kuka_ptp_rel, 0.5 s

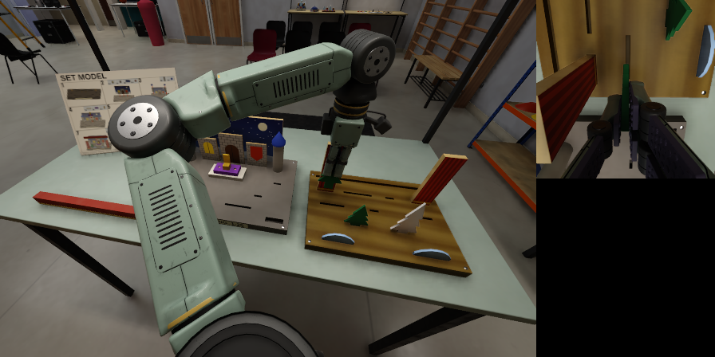R joints -21 111 71 105 64 101 24, 576 -267 133, 0 -1 -100, -91 42 0, 5. Torso joints 607. Base. Camera 236 -19 467, 71 -17 -69, -23 -97 0

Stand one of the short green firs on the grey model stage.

PTP_REL {A1 -10.58, A2 -5.02, A3 0.94, A4 -1.67, A5 5.46, A6 1.55, A7 13.55}
GRIP(0.0)
